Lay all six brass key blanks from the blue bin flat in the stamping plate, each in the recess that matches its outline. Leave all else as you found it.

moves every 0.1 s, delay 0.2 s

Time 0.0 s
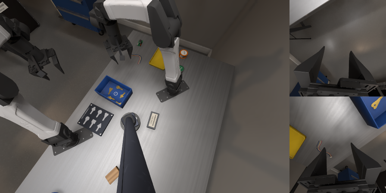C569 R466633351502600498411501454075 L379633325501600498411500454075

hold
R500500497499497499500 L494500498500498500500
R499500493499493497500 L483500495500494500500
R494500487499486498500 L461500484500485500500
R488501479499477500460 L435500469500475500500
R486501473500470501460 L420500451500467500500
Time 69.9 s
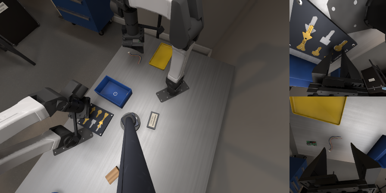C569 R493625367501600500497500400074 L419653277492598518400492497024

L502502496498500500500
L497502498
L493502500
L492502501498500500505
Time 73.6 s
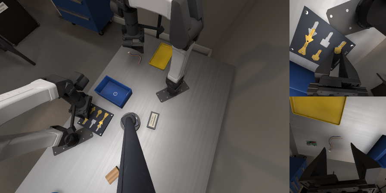C569 R493625367501600500497500400074 L419654274498599487400498505020

L499492500492497506500
L500493501491496506500
L500498501491496505500
L500501500491496505500
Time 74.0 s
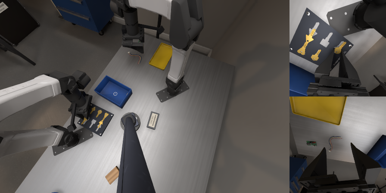C569 R493625367501600500497500400074 L418652273493597479400493503020

L500501500494497503500
L499500500497498502500
L499500501
hold
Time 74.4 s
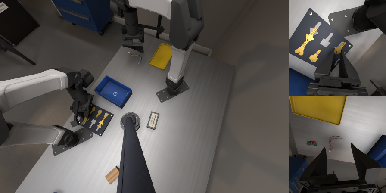C569 R493625367501600500497500400074 L418652273489594469401489499020

hold
hold
L502502501500500500500
L504504501500501499500
L504506501500501499500
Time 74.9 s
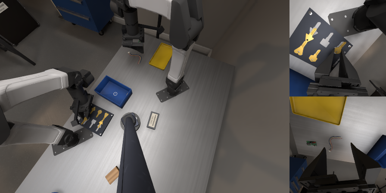C569 R493625367501600500497500400074 L418652273489594468401488500020

L503507501500501499500
L505508508504500498500
L509509516507500497500
L511510519508500496500
L512511522509499495500
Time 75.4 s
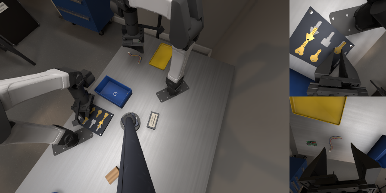C569 R493625367501600500497500400074 L419653274490595469401489500020

L513512524510499495500
L513512525511499495500
L509512523512499494500
L507511521514499494500
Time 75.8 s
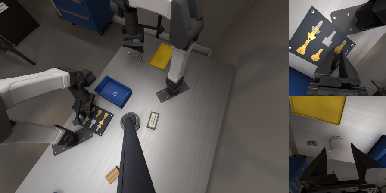C569 R493625367501600500497500400074 L420653275491595470400490501020

L506511519514499494500
L506510518513499495510
L506510518511499496504
L506509516
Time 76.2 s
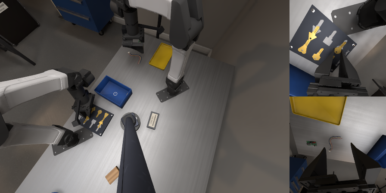C569 R493625367501600500497500400074 L420653275493596474400493500020

L498506508504499500500
L492503500500500502500
L494502498499500502500
L499503497
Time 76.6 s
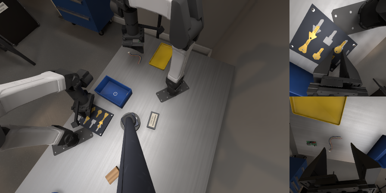C569 R493625367501600500497500400074 L420653275495597476400494499024

L503503495
L504503495500501502505
L501502496
L499502498
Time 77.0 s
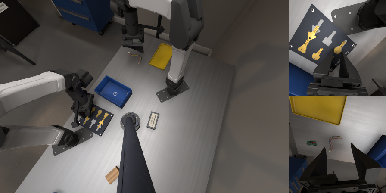C569 R493625367501600500497500400074 L420653275494597475400494499024

L499501498499499499500
L500501498
hold
hold
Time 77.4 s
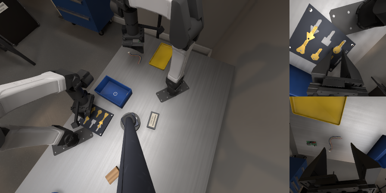C569 R493625367501600500497500400074 L419653275492597476400491500029

L502499498498504498500
L503498498498509497500
L503499500498513496500
L503501501498515495500
L502503501497513495500
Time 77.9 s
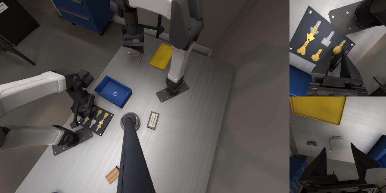C569 R493625367501600500497500400074 L419653274492597475400493505029

L501505500498509497500
hold
L501504500500502499471
hold
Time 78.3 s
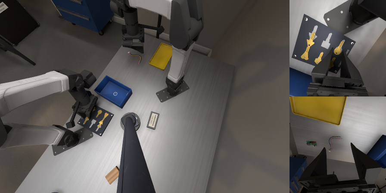C569 R493625367501600500497500400074 L420653274493596473402499522029

L501505500
hold
hold
hold
L499499499497501502500
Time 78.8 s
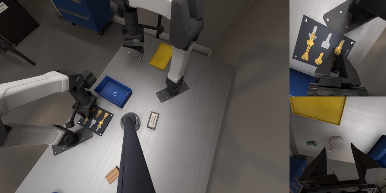C569 R493625367501600500497500400074 L420653274493596473403499523019

L497494498494500504500
L498493498490500506500
L500494499489501506500
L500498499490501506500
L499500499493500504500
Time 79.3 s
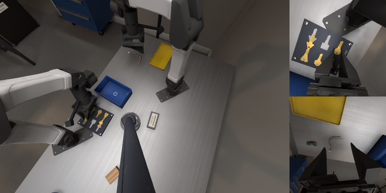C569 R493625367501600500497500400074 L419651273488593466403496523019

L500503500
L500503501
L500502502
L501501501501501500500
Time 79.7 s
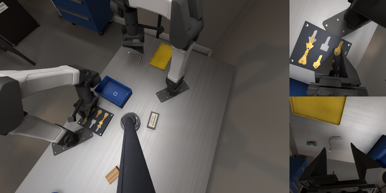C569 R493625367501600500497500400074 L419651272484588456403494524019

hold
L500501501
hold
L499501502
L498502502500501499500
L499504501
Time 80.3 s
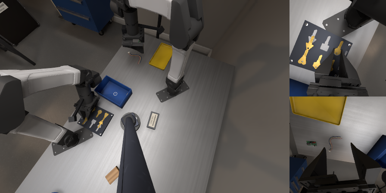C569 R493625367501600500497500400074 L419652273483589457403494524019

L499506501
L502508509505500499500
L505511518509500497500
L507513523511500497500
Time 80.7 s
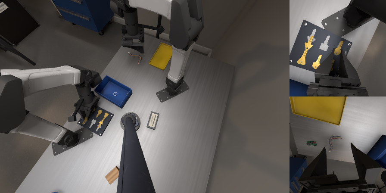C569 R493625367501600500497500400074 L418653273484589457403494525019

L508515524511500497500
L510515526511500496500
L512516527512500495500
L511515526514499494500
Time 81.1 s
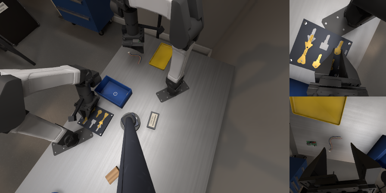C569 R493625367501600500497500400074 L419653274484589458403495525019

L509514526516499493500
L509514524517500493500
L509513523517500493510
L509512522515500494505
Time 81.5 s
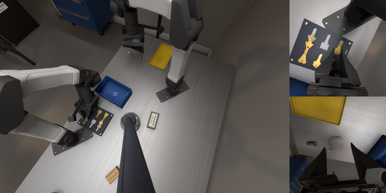C569 R493625367501600500497500400074 L419653274486590459403496524019

hold
L508512521
L508511519509499496500
L507506507505500498500
L505502496500500501500
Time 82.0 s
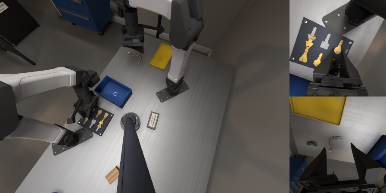C569 R493625367501600500497500400074 L419653274488592464403497524024

L501502497499499501500
L497502500
L494502501
L493502502499500500505
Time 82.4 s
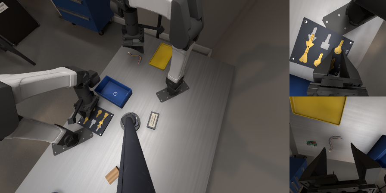C569 R493625367501600500497500400074 L419653274487592463403496524025

L497500500
L503498498500500500500
L503498498
hold
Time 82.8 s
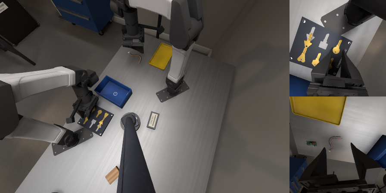C569 R493625367501600500497500400074 L418653274487592462403496524030

hold
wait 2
L501493499501500500486
L503486498502501499500
L513481493508505497500
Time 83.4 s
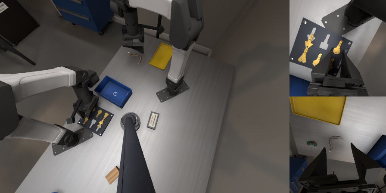C569 R493625367501600500497500400074 L418652274487592462403496524029

L525480487515509494500
L535485483522514491500
L536492481524515490500
L528498483518512491500
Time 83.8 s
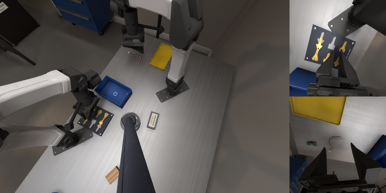C569 R493625367501600500497500400074 L425645271490597478405497532016

L518501488512508494500
L508502494
L503502498502501499500
L500501499
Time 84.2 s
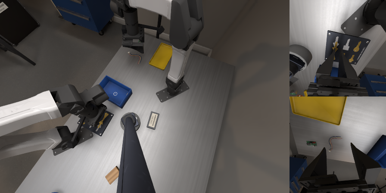C569 R493625367501600500497500400074 L436645266499600502411498546016

hold
hold
L500505500
L500511500500499500500
L500516499500497501500
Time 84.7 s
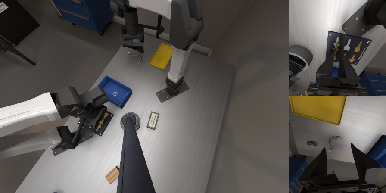C569 R493625367501600500497500400074 L436645265499600502411498546016

L501519499499496501500
L500518500499496500500
L499515499499497500500
L499510499
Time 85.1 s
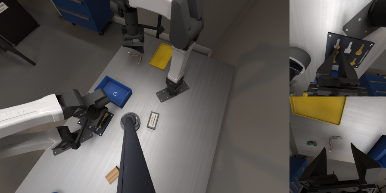C569 R493625367501600500497500400074 L436650265499600502410498543016

L500507499
hold
L500504500500499500485
hold
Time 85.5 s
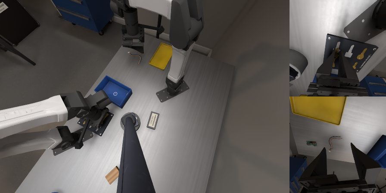C569 R493625367501600500497500400074 L436654265499600501409499542015

hold
hold
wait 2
L497499496496500502500
L495494493492502503500
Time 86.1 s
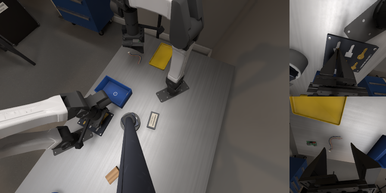C569 R493625367501600500497500400074 L437654265499600502409499541006

L495491490488503504500
L497491489487503503500
L497495490489502503500
L497500493492501502500
